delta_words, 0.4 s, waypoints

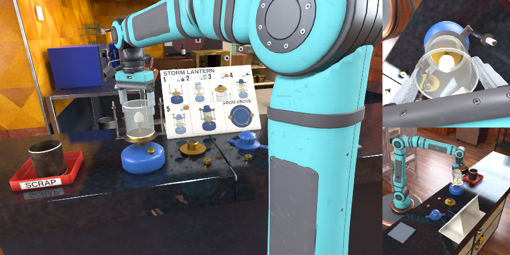R -176 228 756, 0 100 0, -91 0 41, 89. Camera 1224, -1 36 93, 100 3 0

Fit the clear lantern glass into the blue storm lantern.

R down 7 close 6
